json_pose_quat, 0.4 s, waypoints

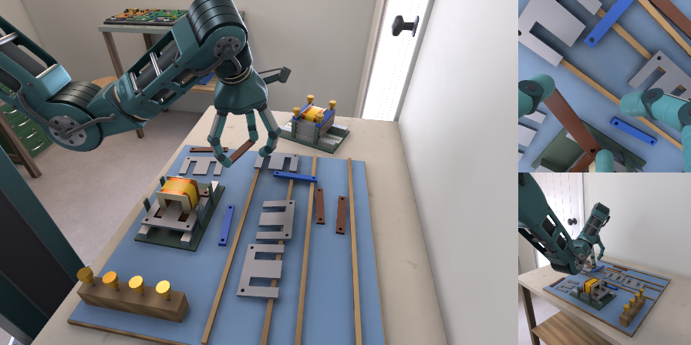R 522 168 116, 15 -4 -99, 22 -97 8, 73, tips 0 -56 152, 21 12 148, -47 27 152. Base. Camera 665 -288 455, -21 74 -64, 97 25 -3
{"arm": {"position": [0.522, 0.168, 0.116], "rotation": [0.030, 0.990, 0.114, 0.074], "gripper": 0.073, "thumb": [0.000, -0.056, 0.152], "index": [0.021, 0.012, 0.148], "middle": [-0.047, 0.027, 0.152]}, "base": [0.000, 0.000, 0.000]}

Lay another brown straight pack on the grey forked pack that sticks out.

{"arm": {"position": [0.494, 0.061, 0.137], "rotation": [0.042, 0.978, -0.198, 0.049], "gripper": 0.058, "thumb": [0.000, -0.035, 0.150], "middle": [-0.023, 0.011, 0.147]}, "base": [0.000, 0.000, -0.001]}
